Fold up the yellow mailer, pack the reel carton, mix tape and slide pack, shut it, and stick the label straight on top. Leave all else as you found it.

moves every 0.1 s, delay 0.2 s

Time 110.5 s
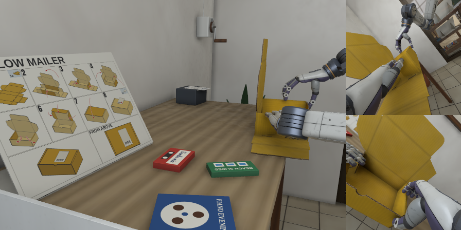C514 R615549528473596511411471535072t515504624i521590625m503591623r488591621l472592608e705539570 L584569472510584553479554418029t556396574i526358597m504347602r483355598l459377585e620531365

Rm502499504 Li501500500
Li501500500r500501500
hold
R497516500
R497519500
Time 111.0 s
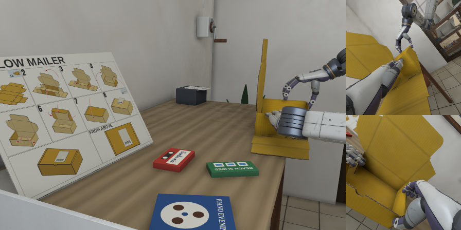C514 R615549528472595511411470535071t515503624i521590625m504590625r488591621l472592608e705539570 L584569472510584553480554418030t556396574i526357597m504347602r482356598l460377585e620532365

R498521500 Lr500499500
R498522500m502499503 Lr500500501l503510509
Rt500504500 Lr500500501
R497522501t500503500 Ll504510509
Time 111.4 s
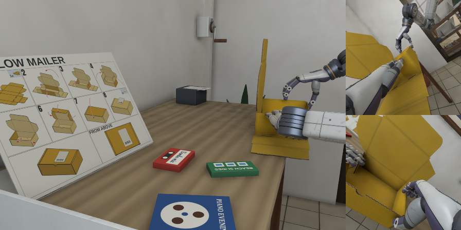C514 R615549528471595512412468535072t515504624i521590625m503591624r488591621l472592608e706539570 L584569472510584553480554418030t556396574i527356597m504347602r482355597l460377585e620531365

Rm502497504
R496521501m502496504 Li501500500r500499499
Rt500502500 Ll503510510
Rt500501500m503495504
